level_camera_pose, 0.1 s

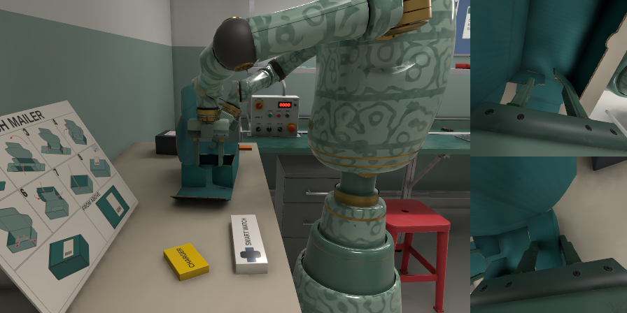R -73 289 1129, -43 88 -21, 7 27 96, 44. L -73 280 918, -1 100 0, 100 1 -3, 56. Base. Camera 361, 0 28 96, 100 -1 0
R482572532457588479507527596044 L482570480499600500600501497056 B500500500

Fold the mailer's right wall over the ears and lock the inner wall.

R480579535454589495508509599030 L482572480499600500600501497057
